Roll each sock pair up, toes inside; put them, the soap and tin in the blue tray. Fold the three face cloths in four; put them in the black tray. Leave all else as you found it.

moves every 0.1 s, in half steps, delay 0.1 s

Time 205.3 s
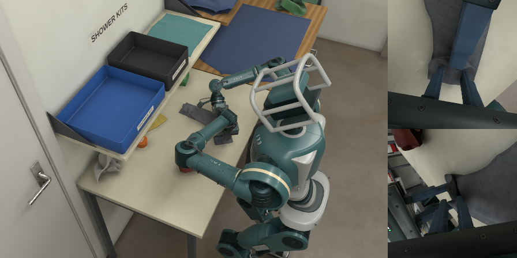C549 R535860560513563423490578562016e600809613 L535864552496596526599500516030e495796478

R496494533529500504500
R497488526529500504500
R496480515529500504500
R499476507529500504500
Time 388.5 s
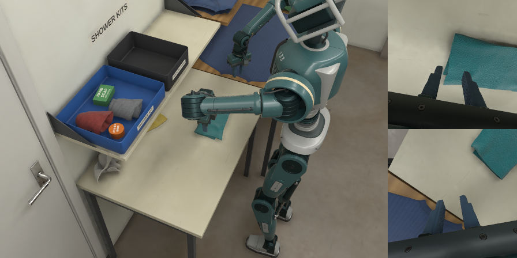C549 R557840635499600500410499455028e613749671 L517851559504599510533490594036e502751496

R487532451499528507500 L523508489498472501500
R488532452499530507500 L522508490500472500500
R488532452496530506500 L523508491500472500500
R488532452496530506500 L523510491497472499500
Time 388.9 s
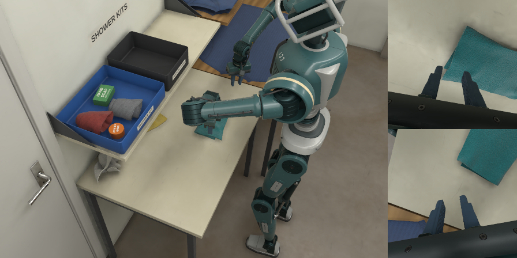C549 R554847625494600500403494475028e607754669 L521852557502600510514490599036e503755493

R488532452498530505500 L523512491497470499500
R491534453499530507500 L524514491498470501500
R492534455501530506500 L523520493500472500500
R493534457500530504500 L522526496500472500500
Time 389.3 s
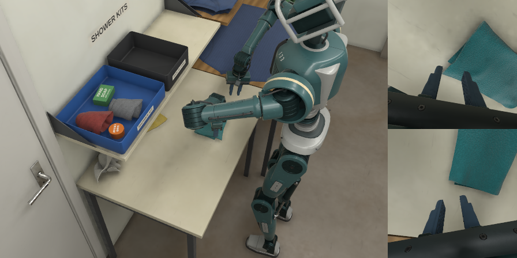C549 R552854615489599500401489497028e601762666 L526855555500600509492491599036e504759492

R493534457500532504500e473536475 L522530496500470500500
R494534459501530506500 L522530496500472500500
R495528467500524504500 L519524498500478500500
R496520478499518503500 L513516498500484500500
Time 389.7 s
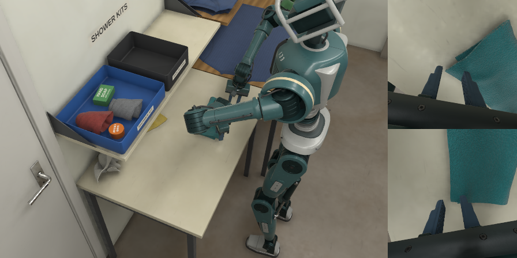C549 R550860607486599503402486517028e595771660 L530861555498600508473491596036e505766492

R497510488501510502500 L506508499500490500500
hold
hold
hold
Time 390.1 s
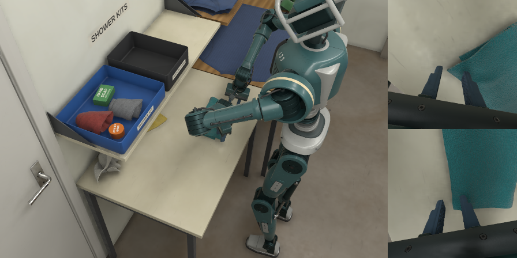C549 R550863604485599504404484525028e594774658 L532863554498600508466491594036e506769492

hold
hold
R501500502
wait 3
R500506500 L500508500
R500512500 L500514500
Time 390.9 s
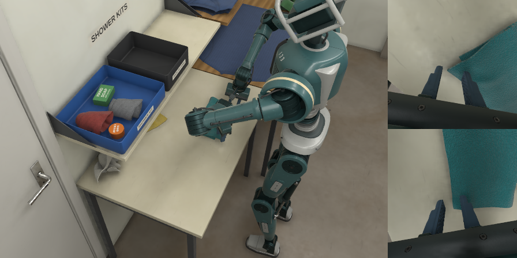C549 R550863604485599504404484525028e594774658 L532863554498600508466491594036e506768492

R500510500
hold
R500500500 L500500500
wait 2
R500502500 L500502500
L500504500
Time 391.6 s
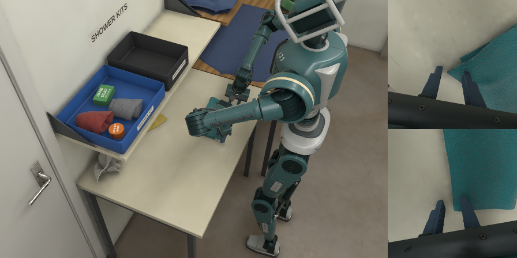C549 R550865604485599504404484525028e594775657 L532865554498600508466491594036e507770493

R500504500 L500504500
R498504501 L500504500
R498504501 L500504500
R500504500 L500504500
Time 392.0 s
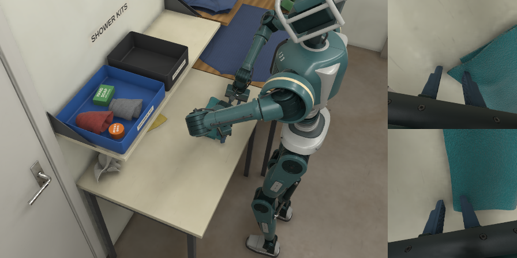C549 R550866604485599504404484525028e594775657 L532865554498600508466491594036e507770493

R500504500
R500504500 L500502500
hold
L500502500
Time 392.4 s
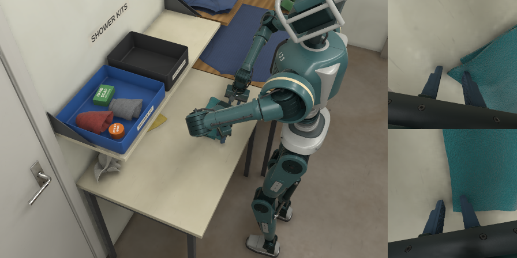C549 R550866604485599504404484525028e594776657 L532866555498600508466491594036e507770493

hold
hold
R498500501500500500496 L501502502500500500496
L499502503
R498500501500500500496 L499502503500500500496
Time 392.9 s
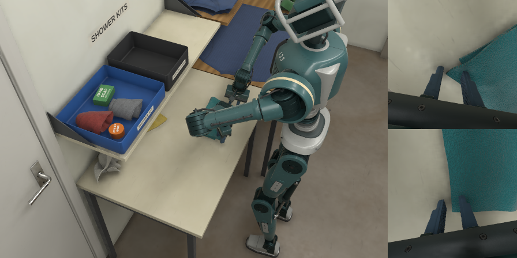C549 R550866604485599504404484525024e594776657 L532866555498600509466491594032e507771493

R496500500 L499500503
R496500500500500500496 L499502503500500500496
R496500502
R498500501500500500496 L499502503500500500496
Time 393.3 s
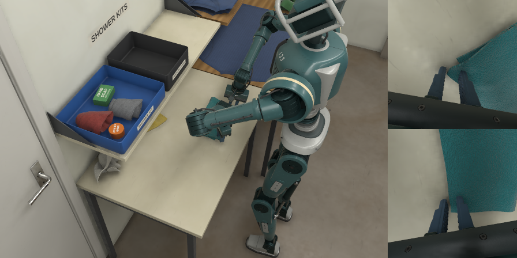C549 R549866604485599504404484525016e594776657 L532866555497600509466491594024e507771493

R496500502 L499502503
R496502502500500500497 L499504503497500499496
R496502502 L499502503
R498502501500500500497 L499502503500500500496
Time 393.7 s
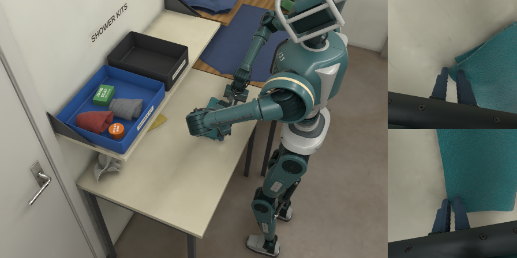C549 R548866605485599504404484525009e594776657 L532866556497600508466491594016e507771494

R496502500 L499504503
R496502500500500500497 L499504503500500500497
L499502503
R496502502 L499502503499500498497
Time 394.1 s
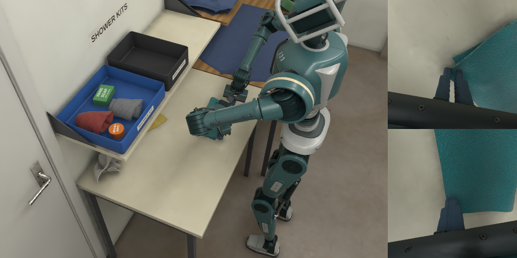C549 R548867605485599504404484525000e593776656 L532866557497600509466491594009e507771495

L499504503
R496502502 L498504501500500500497
L499502503
R498504501
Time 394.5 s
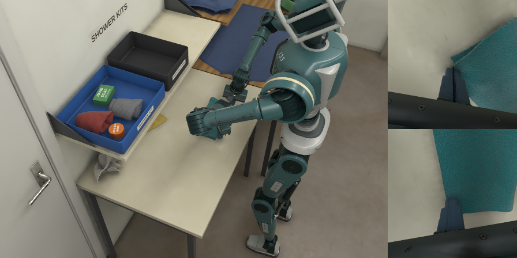C549 R547867605485599504404484525000e593776656 L531866557497600509466491594002e507771495

L498504501497500499505
hold
R500502500 L498504501500500500500
hold
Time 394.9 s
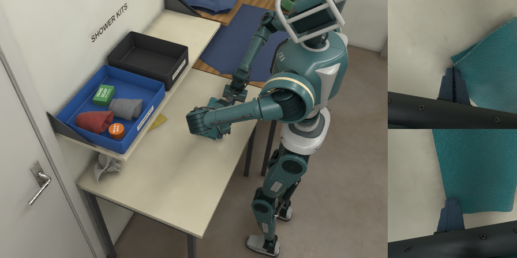C549 R547867605485599504404484525000e593776656 L531866557498600508466492594002e507771496

hold
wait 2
R500496500499494498500
R499492498499488498500
R499494498499490498500
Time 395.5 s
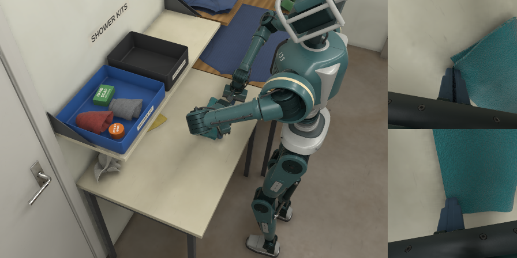C549 R547866605485599504404484523000e593775656 L531866558497600508466491594002e507771495

hold
hold
R503494501499486498536
R504488505498470496500
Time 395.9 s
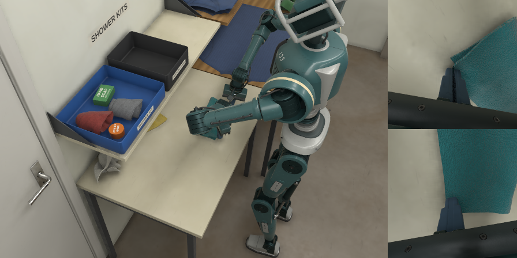C549 R547866605486599503403485519000e593775657 L531866558497600508466491594002e507771495

R506488508498464496500
R507494510500464496500
R507498510500466496500
R507498510500466496500
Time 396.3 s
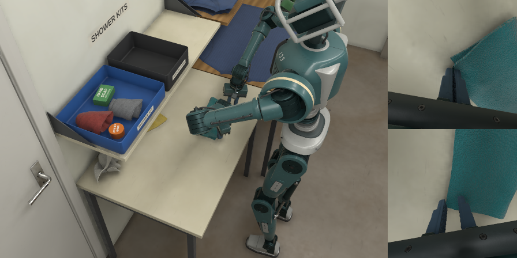C549 R548864606488599499401488496026e593770659 L531866558497600508466491594002e507771495

R506498508500466496500
R505498506500466496500
R504502503501464497500
R501504502501466497500
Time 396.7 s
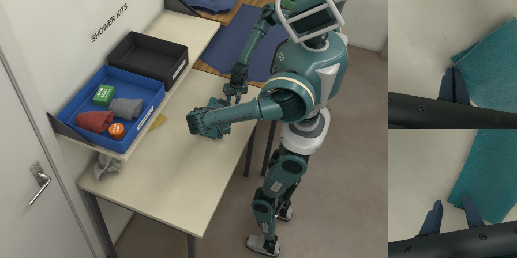C549 R550863608492600497405492471036e592767659 L531866558497600508466491594002e507771495

R500504500501472497500
R500502500501480497500e487490495
hold
R500500500500496500500
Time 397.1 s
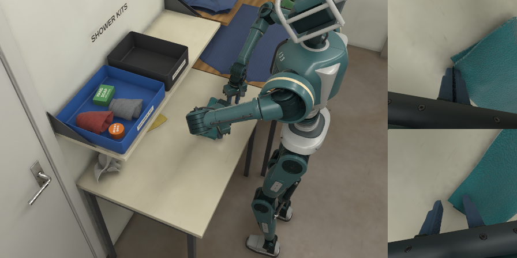C549 R550864608495600497413494451036e590766659 L531866558497600508466491594002e507771495

hold
hold
R502508499
R505516496500502500500
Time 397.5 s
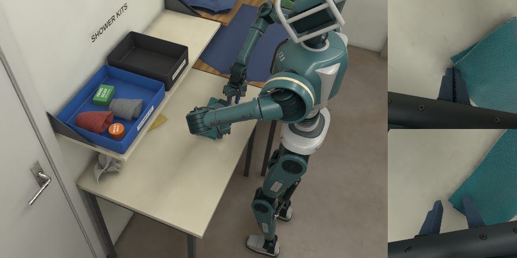C549 R550864608495600497414494450036e589765659 L531866558497600508466491594002e507771495

hold
hold
hold
R500502500
R500504500
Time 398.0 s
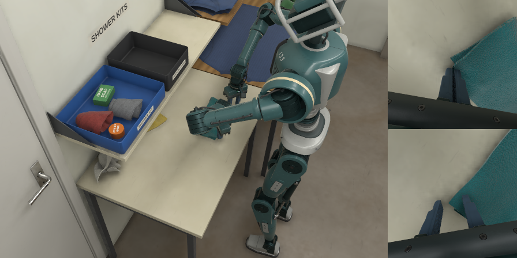C549 R551866607495600497413494450036e589767658 L531866558497600508466491594002e507771495

R498506501
hold
R500504500
R500506500
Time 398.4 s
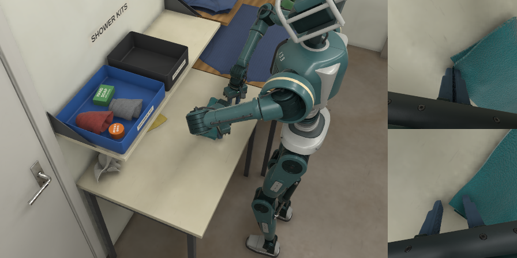C549 R551866607495600497413494450036e589767658 L531866558497600508466491594002e507771495

R500504500
hold
R500504500
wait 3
R500504500502500499496
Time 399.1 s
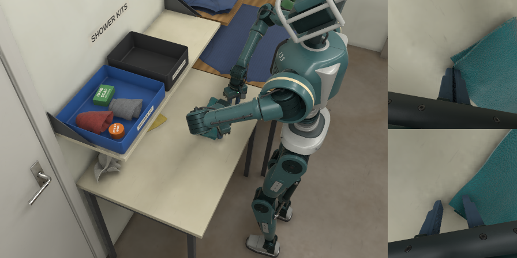C549 R551867607495600497413494450036e589767658 L531866558497600508466491594002e507771495

hold
R500504500500500500496
R499504498
R500504500499500498496
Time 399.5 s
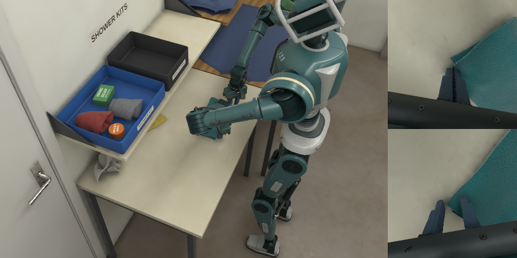C549 R550867607494600497413493450028e589767658 L531866558497600509466491594002e507771495

R499504498
R500504500501500497496
R499504498
R500506500502500499496
